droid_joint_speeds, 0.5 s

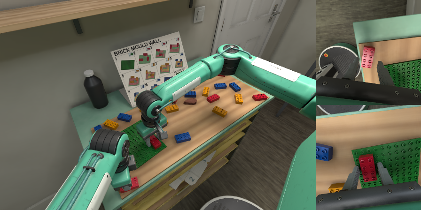R joints 95 9 -97 88 -85 84 -91, 562 66 36, -1 0 -100, 18 98 0, 44. L joints 105 54 -104 117 97 -84 120, 513 250 69, 0 0 -100, 85 -52 0, 44. Torso joints 553. Camera 287 315 600, 50 -52 -70, -74 -67 -4

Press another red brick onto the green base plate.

[0.06, 0.01, 0.05, 0.00, 0.06, 0.06, 0.02, 0.60, 0.00, 0.00, 0.00, 0.00, 0.00, 0.00, 0.00, 0.60, 0.000]
